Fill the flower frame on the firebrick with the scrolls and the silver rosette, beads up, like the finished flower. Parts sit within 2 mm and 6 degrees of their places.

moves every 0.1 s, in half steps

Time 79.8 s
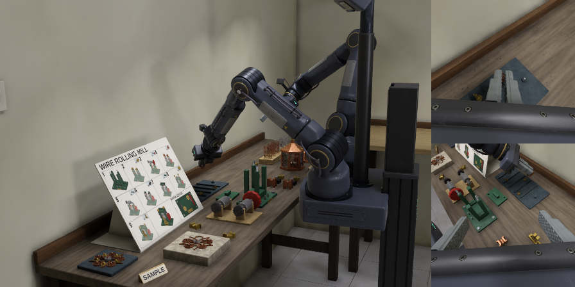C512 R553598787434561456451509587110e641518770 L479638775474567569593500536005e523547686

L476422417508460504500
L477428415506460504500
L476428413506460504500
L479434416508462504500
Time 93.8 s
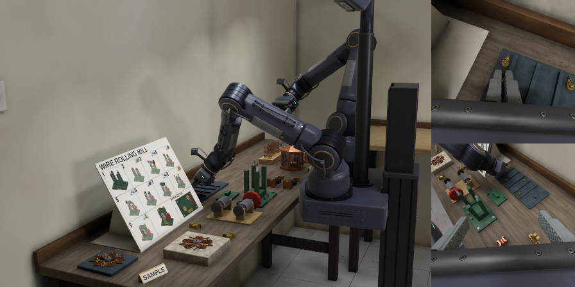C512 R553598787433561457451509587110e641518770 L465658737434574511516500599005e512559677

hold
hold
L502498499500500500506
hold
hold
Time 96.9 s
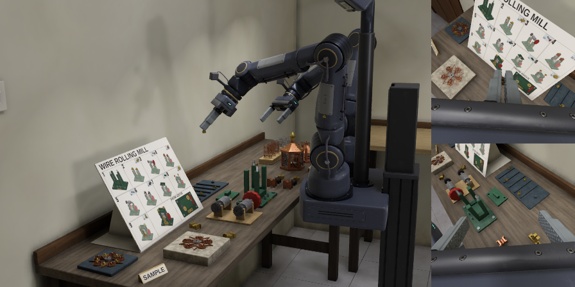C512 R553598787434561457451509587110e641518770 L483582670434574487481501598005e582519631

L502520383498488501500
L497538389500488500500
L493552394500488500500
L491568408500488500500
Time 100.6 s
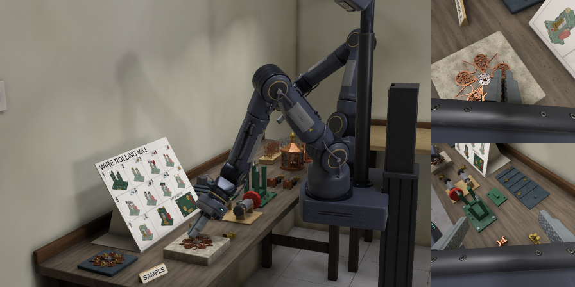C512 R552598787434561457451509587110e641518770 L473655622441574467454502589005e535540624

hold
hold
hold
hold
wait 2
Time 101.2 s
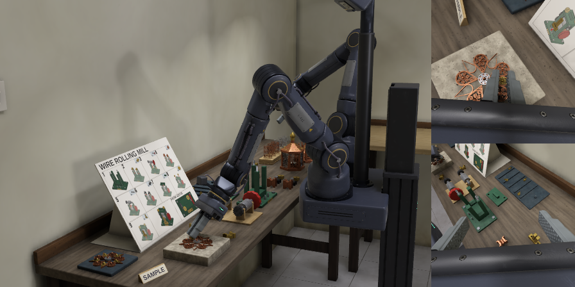C512 R552598787434561457451509587110e641518770 L473655622441574467454502589012e535540624

L502488499
L505474502
L507456508498502501500
L506442517
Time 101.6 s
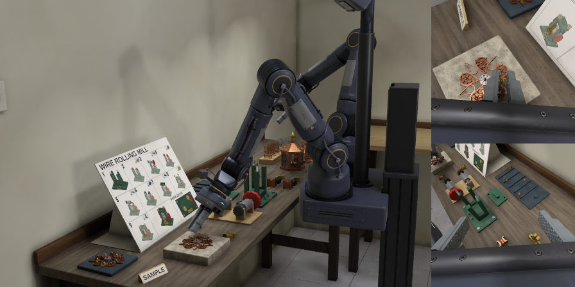C512 R552598787434561457451509587110e641518770 L474648623440573467455503589012e539536626

L504430535501504502500
L502426554501504502500
L501428571499506503500
L500434587499506503500
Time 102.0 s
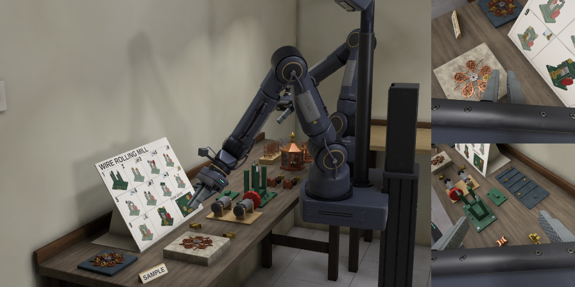C512 R552598787434561457451509587110e641518770 L474634635438572469458503591012e548528632

L499444594499506503500
L498452598499506503500
L498458604499506503500
L499462606499506503500
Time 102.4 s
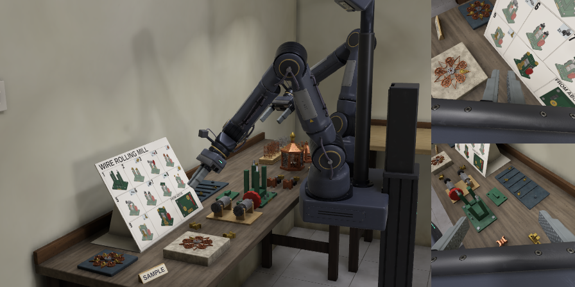C512 R552598787434561457451509587110e641518770 L473624656436571471462503592012e550525636

L498468604501506502500
L499470606501506502500
L499474608499506503500
L498478611499508503500
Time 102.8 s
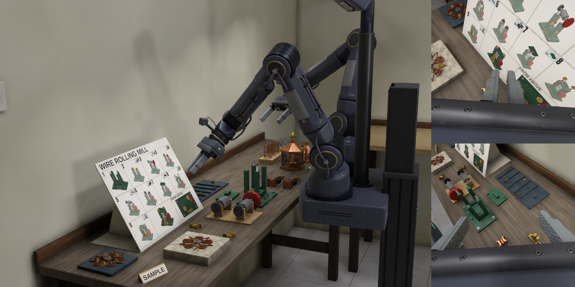C512 R552598787433561457451509587110e641518770 L472619679434570474466503594012e545526643

L498482611499508503500
L499486606499506504500
L499492608501506504500
L498496611501508502500
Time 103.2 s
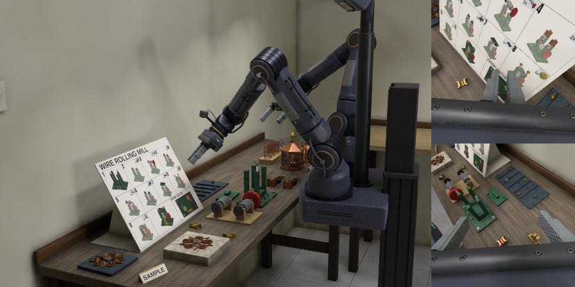C512 R552598787433561457451509587110e641518770 L472616702431569477470502595012e537529655

L498504611501508502500e458532568
L499514606499506504500
L498528604499506504500
L499540600501508502500
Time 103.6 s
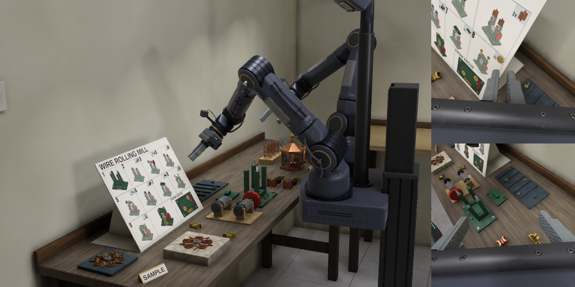C512 R552598787433561457451509587110e641518770 L471621724429567479474503597012e528537670

L499558587501508502500
L498572575501506504500
L499582559501506504500
L498580543
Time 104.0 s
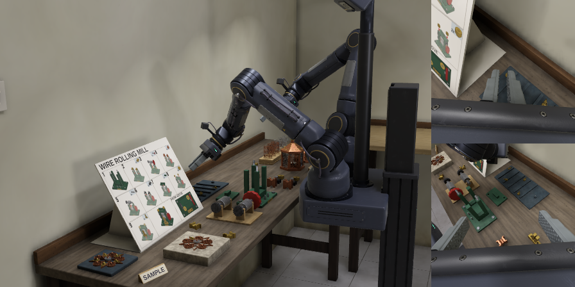C512 R553598788433561457451509587110e641518770 L470636739427566482478502598012e523548686

L498572526500504500500
L496558514
L496542506501502502500
L498524501501502502500
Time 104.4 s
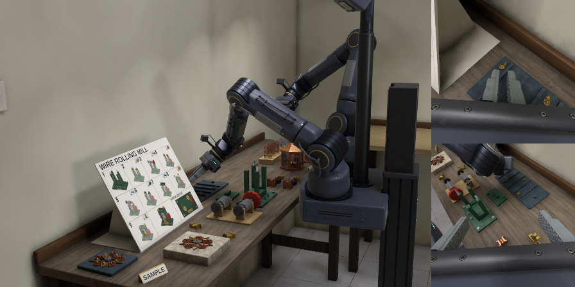C512 R553598788433561457451509587110e641518770 L469647742426566483480502598012e520556693

L499510498
hold
hold
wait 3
L501498496
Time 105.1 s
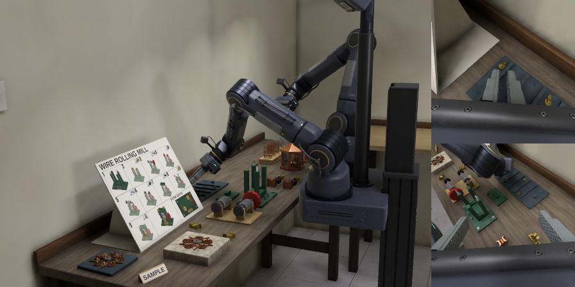C512 R553598788433561457451509587110e641518770 L469648742426565484480502598012e519557694

hold
hold
hold
L501492504
L502486506500496500500
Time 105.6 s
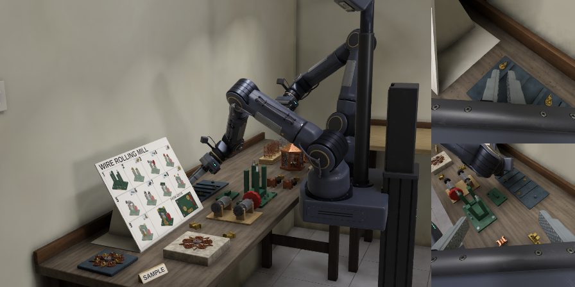C512 R553598787433561457451509587110e641518770 L469648742426565484480502598012e519557694

L500488506502490499500
L498494505501484497500
L496498506501478497500
L494496508502472499500
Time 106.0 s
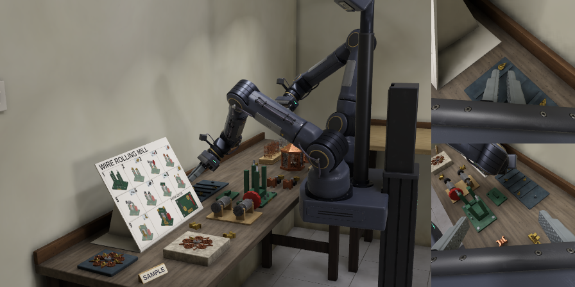C512 R553598787433561457451509587110e641518770 L469646743429566478472502596012e520559696

L494498508502468499500
L496498506503466497500
L496498506503466497500
L494498506502468499500
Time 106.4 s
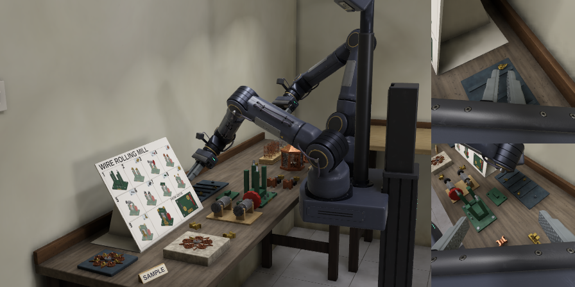C512 R553598788433561457451509587110e641518770 L467646745438568462449501586012e520565703

L495502504502468499500
L494504502502470499500
L496506499502476499500
L497506497502482499500
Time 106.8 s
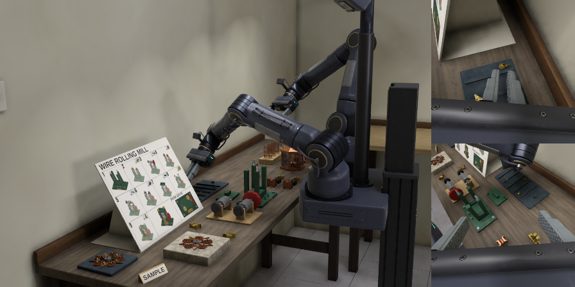C512 R553598788433561457451509587110e641518770 L466647747447569450432501573012e521573709

L496506495502488499500
L498508494
L499506496501498502500
hold
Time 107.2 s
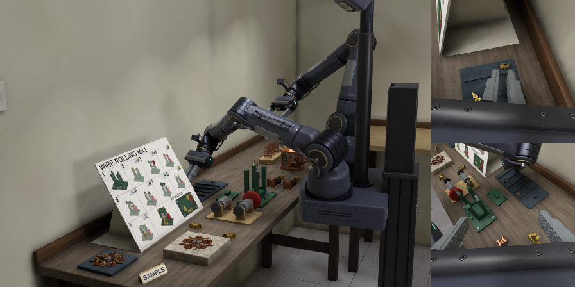C512 R553598788433561457451509587110e641518770 L465649746450569448428500569012e521576710

hold
hold
L489516487497500503500
L478532474494500506500
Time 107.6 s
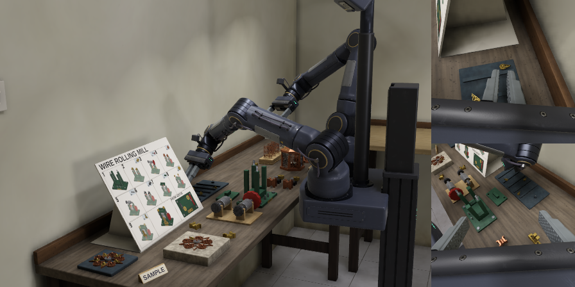C512 R553598788433561457451509587110e641518770 L464650746450568447428500569012e521577710

L472542467494502506500
L472538469496502506500
L478530474497500503500
L483520481
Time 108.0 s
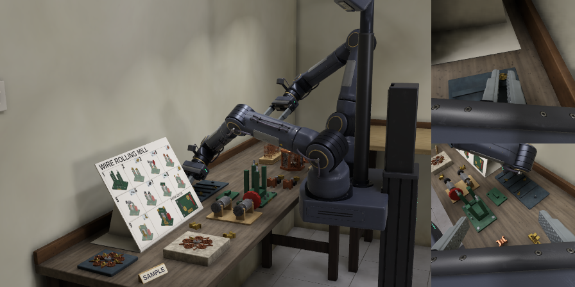C512 R553598788433561457451509587110e641518770 L459658740447564445428500569012e518582710

L488514485
L494508489
hold
hold
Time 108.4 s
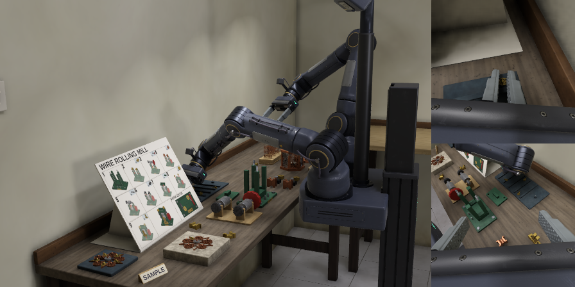C512 R553598788433561457451509587110e641518770 L457660738447564445428500569012e517583709

L499498498
hold
L501500497500500500497
hold
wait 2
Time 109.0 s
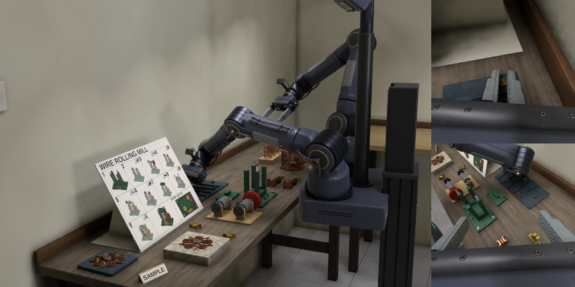C512 R553598788433561457451509587110e641518770 L457660738447564445428500569011e517583709

hold
L501498497500500500497
hold
hold
hold
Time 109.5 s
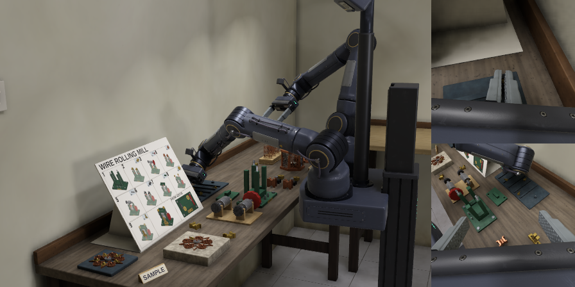C512 R553598788433561457451509587110e641518770 L457660738447564445428500569005e517583709

hold
L502486499500500500506
L506472498
L520458495
L538450489502498499500
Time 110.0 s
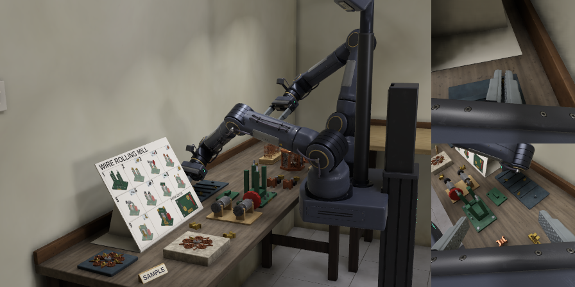C512 R553598788433561457451509587110e641518770 L458655738447564445428500569005e518579708

L558444478502496499500
L574440464503494497500
L580446445503492497500
L581452428503490497500
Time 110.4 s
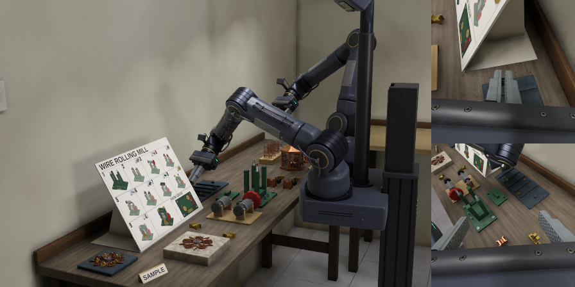C512 R553598788433561456451509587110e641518770 L472644731449566444426499567005e519563700

L574464413503490497500
L564470404504488494500
L554478392504488494500
L544484389505488496500
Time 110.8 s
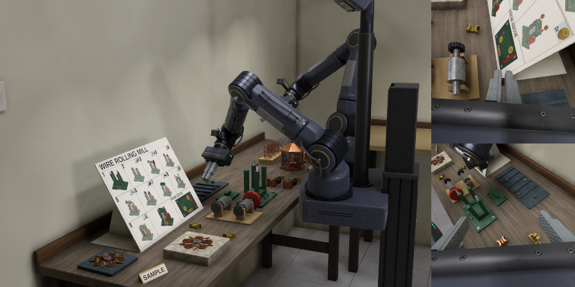C512 R553598787434561456451509587110e641518770 L486637712455569443421499562005e521549685

L538490383503488497500e508458415
L531492381503486497500
L524496380501486497500
L519498379501486497500
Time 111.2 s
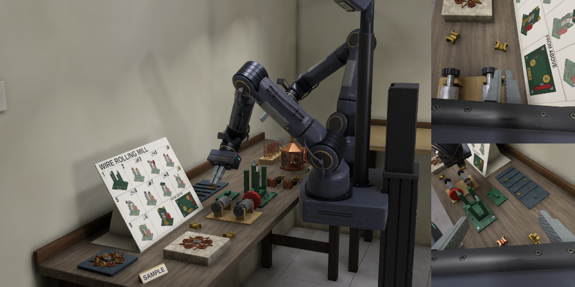C512 R553598787434561456451509587110e641518770 L492636689461571441416499555005e524540667

L516500380500486500500
L511502380500484500500
L505504380498484501500
L501504381496484501500
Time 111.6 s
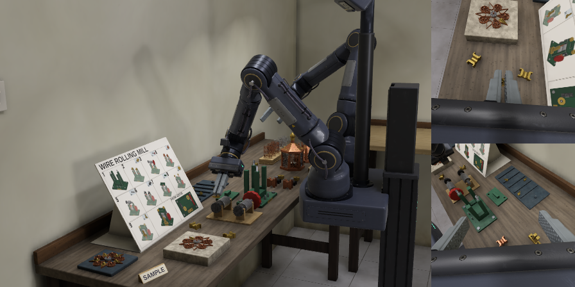C512 R553598787434561457451509587110e641518770 L494637664468571437411500545005e530535653

L495506381496486501500e518494443
L487508382496486501500
L477510385495484504500
L467512387495484504500
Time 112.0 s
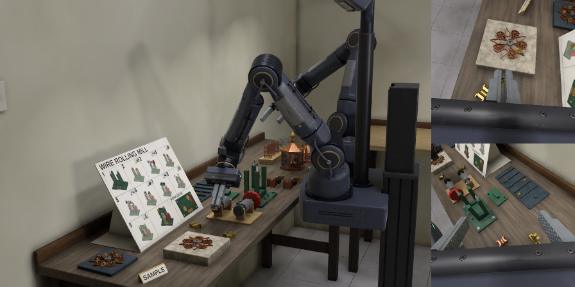C512 R552598787434561457451509587110e641518770 L492639639474569432406500535005e533534643

L454514397494486502500
L441518404494486502500
L433526422496486501500
L432532439499488503500
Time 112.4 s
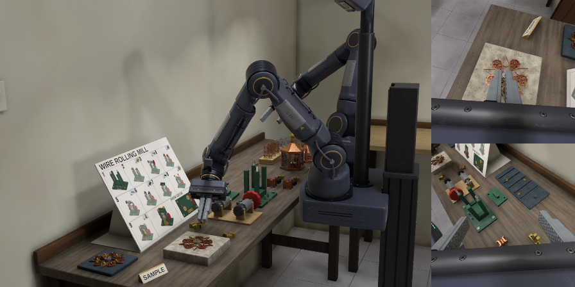C512 R552598787433561457451509587110e641518770 L482642621480566428403500526005e529539638

L442536461499492503500
L456536477498494501500
L473532490
L488524496
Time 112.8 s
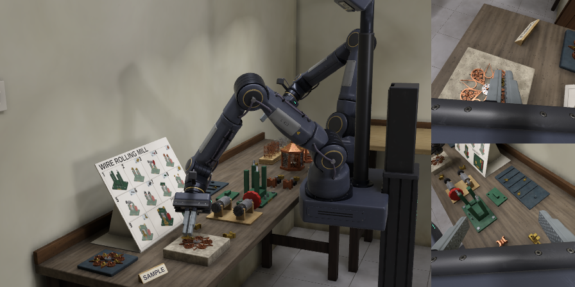C512 R552598787434561457451509587110e641518770 L471650613485565426402500520005e521548638

L498512501501500502500
hold
hold
hold
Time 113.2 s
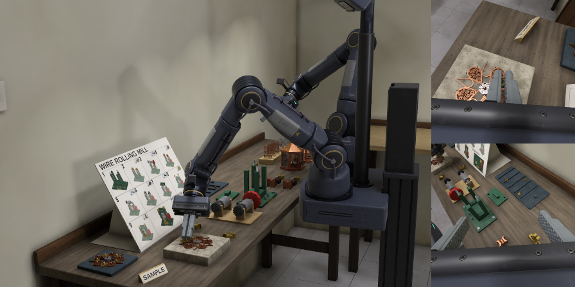C512 R552598787434561457451509587110e641518770 L470652613485565426402499520005e520549638

hold
hold
hold
L501500502
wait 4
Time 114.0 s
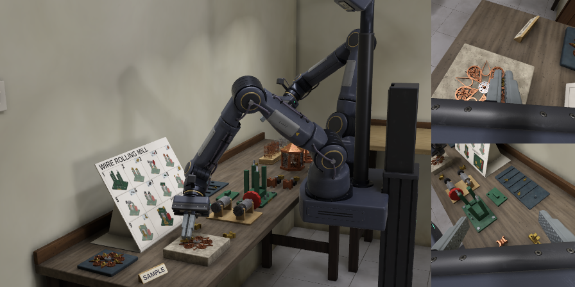C512 R552598787434561457451509587110e641518770 L470652613485565426402499520005e520549638

L502502499503498501500
L502504499
L502506499
L502508499
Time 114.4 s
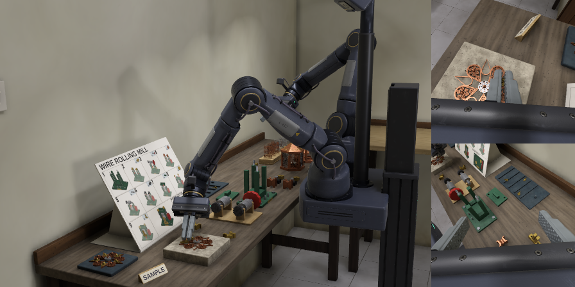C512 R552598787434561457451509587110e641518770 L470653613485566427402499519005e519550638

L502508499
L502506499
hold
hold
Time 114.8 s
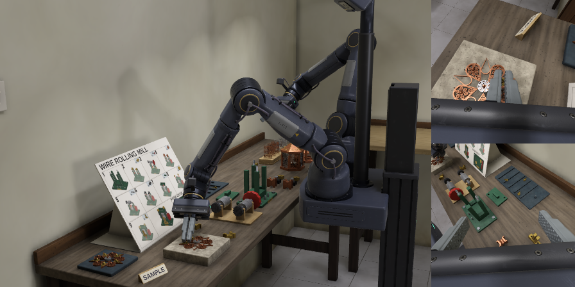C512 R552598787434561457451509587110e641518770 L470655613485566427402499519005e519551638

L503500501501500502510
L503500501500500500507
hold
hold
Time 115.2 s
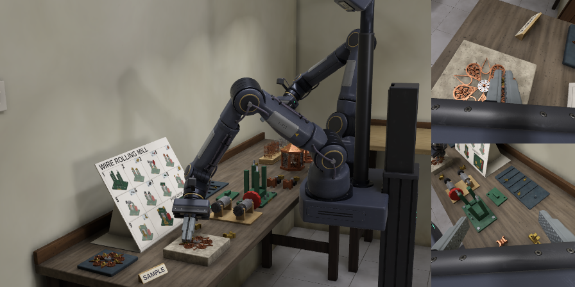C512 R552598787434561457451509587110e641518770 L470655613485566426402499519005e519551638

hold
hold
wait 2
L501486502
L501476508501502502500
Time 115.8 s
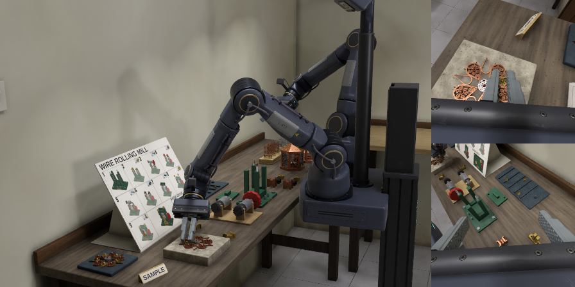C512 R552598787434561457451509587110e641518770 L470654614485566426402499519012e519550638

L498468520501510502500
L495468527502518499500e520478495
L491468541502526499500
L489468548502532499500
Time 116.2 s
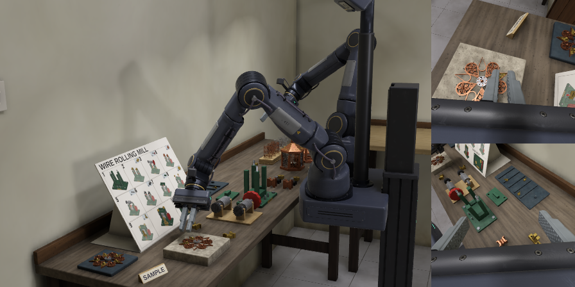C512 R552598787434561457451509587110e641518770 L469648619477567430405498530012e523545638

L488470557502536499500
L487472560502538499500
L487474560502540499500
L487472562504540499500
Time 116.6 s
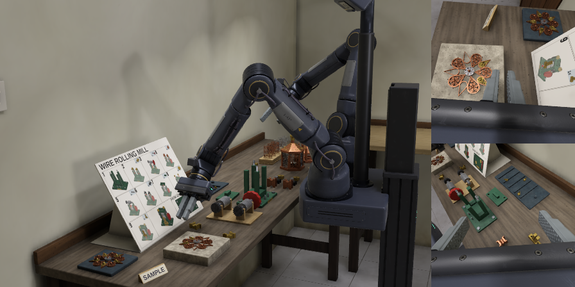C512 R552598787434561457451509587110e641518770 L466642631459568439416498555012e528540639

L491472558504540499500
L491472558504540499500
L491474558501540497500
L492472558501540497500
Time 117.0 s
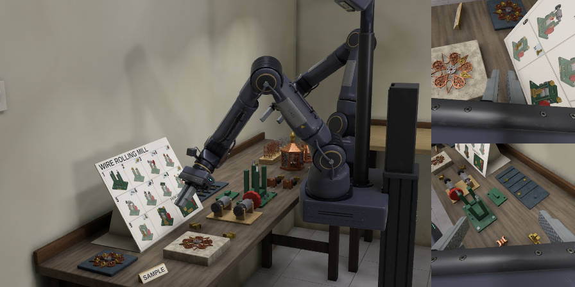C512 R552598787434561457451509587110e641518770 L463637644445570454435498576012e534535639

L492470558503540497500
L496468554503538497500
L496466554503538497500
L498466556501540497500
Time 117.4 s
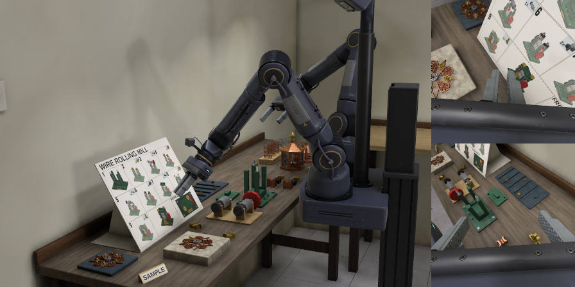C512 R552598787434561457451509587110e641518770 L462631655436572472458498591012e540531638

L499464558501540497500
L501464557501540497500
L501462557501540497500
L503462558501540497500
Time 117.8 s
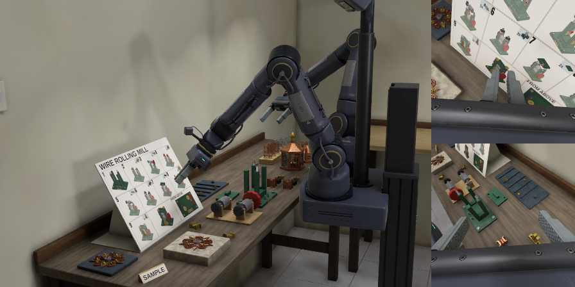C512 R552598787434561457451509587110e641518770 L461623667433573492486498599012e546527637

L506464559502540499500
L508466561502540499500
L512466564500540500500
L513470568500540500500
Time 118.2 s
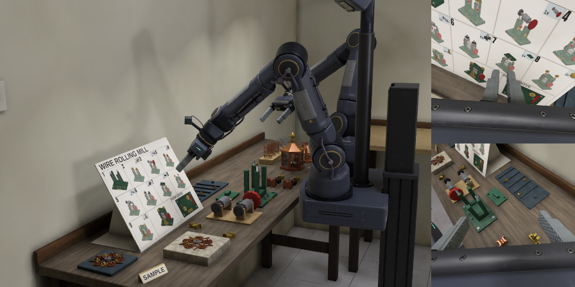C512 R552598787434561457451509587110e641518770 L463617680434574511514497599012e551525636

L516476571500540500500
L519484574500540500500
L524494576501540502500
L527504577503540501500
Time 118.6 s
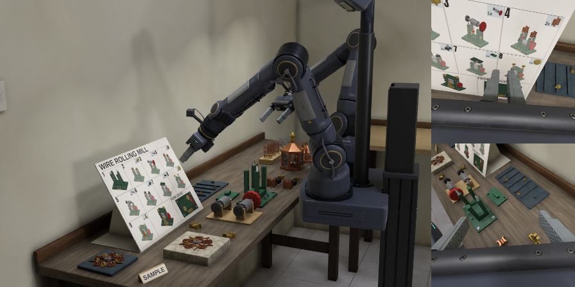C512 R552598787434561457451509587110e641518770 L466613696439574530541497591012e550526635

L531518576503540501500
L533532576503540503500
L535546577503540503500
L538556578503540503500
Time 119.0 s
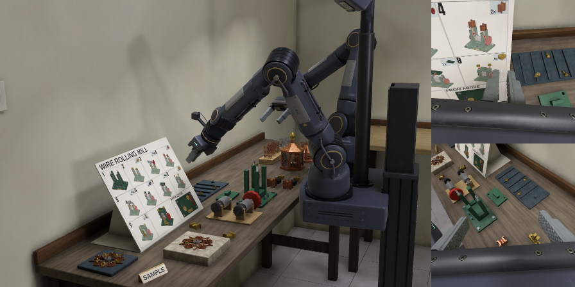C512 R552598787434561457451509587110e641518770 L471618710448572545562497578012e542530636

L540566577503540503500
L541574577505540502500e449518573
L539576569504536501500e459512601
L534570560503528501500e463516595
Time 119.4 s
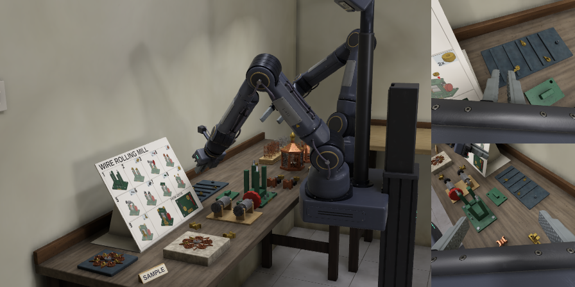C512 R552598787434561457451509587110e641518770 L479634727463570561583496555012e531534649

L527562548501522502500e464524572
L519552536501516502500e466530550
L512536521500510500500e478522535
L507524514e488514525
